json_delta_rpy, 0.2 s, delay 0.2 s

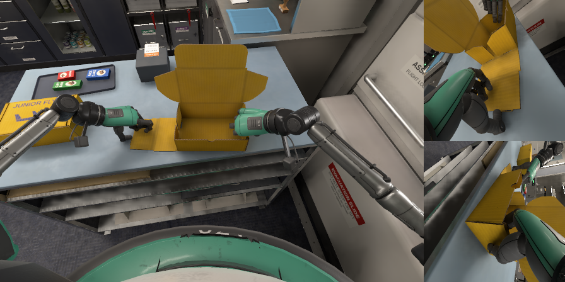R 465 -69 34, 59 1 -81, -8 100 -4, 4, tips 14 37 123, 23 56 124, 5 55 123, -10 43 54, -22 42 51. L 440 271 1, 8 -14 -99, -43 89 -15, 26, tips 15 -18 107, 16 -74 108, 6 -44 74, -10 -40 66, -21 -39 60. Base. Head 4 56. Camera 78 6 557, 54 4 -84, 7 -100 0

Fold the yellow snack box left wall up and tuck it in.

{"right": {"grip": 0.00}, "left": {"position": {"x": 0.9, "y": 2.7, "z": 3.8}, "rotation": {"roll": -0.1, "pitch": -0.3, "yaw": -0.1}, "grip": 0.24, "thumb": {"thumb_x": 0.0, "thumb_y": -1.0, "thumb_z": -0.1}}}
